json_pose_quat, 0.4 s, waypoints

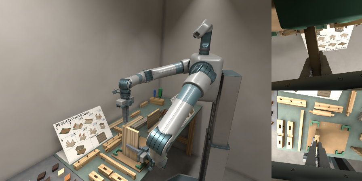R 524 249 299, 0 0 -100, -34 -94 0, 6. L 496 261 116, 94 -35 2, 35 94 0, 18. Base. Camera 192 1148 823, 27 -91 -31, -96 -28 1
{"right": {"position": [0.524, 0.249, 0.299], "rotation": [0.000, 0.985, -0.174, -0.001], "gripper": 0.006}, "left": {"position": [0.496, 0.261, 0.116], "rotation": [0.702, 0.124, 0.689, -0.127], "gripper": 0.018}, "base": [0.000, 0.000, 0.000]}

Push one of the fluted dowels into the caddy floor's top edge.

{"right": {"position": [0.525, 0.249, 0.296], "rotation": [0.001, 0.985, -0.174, -0.001], "gripper": 0.000}, "left": {"position": [0.497, 0.261, 0.115], "rotation": [0.699, 0.125, 0.693, -0.125], "gripper": 0.000}}
